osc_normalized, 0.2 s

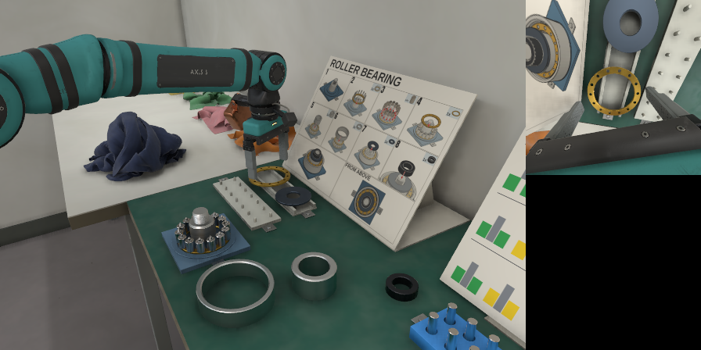R 912 -109 49, 0 0 -100, -100 2 0, 110. Camera 194 -679 486, 69 57 -45, 61 -79 -6

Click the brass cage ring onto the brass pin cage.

[-0.007, -0.002, -0.047, 0.013, 0.007, 0.013, -1.00]
